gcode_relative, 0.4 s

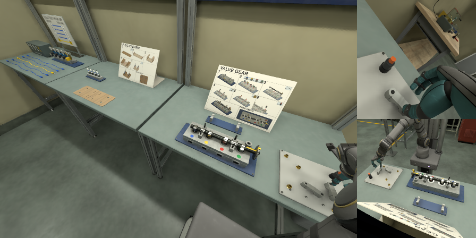R 462 -263 67, -1 1 -100, 16 -99 -1, 29, tips 12 19 104, 20 60 105, 5 60 105. Base. Camera 10 198 597, 61 35 -71, 49 -87 0

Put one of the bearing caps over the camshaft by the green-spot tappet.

G91 G1 X-0.2 Y-0.7 Z-0.9 A0.1 B0.0 C-0.2 S29.1
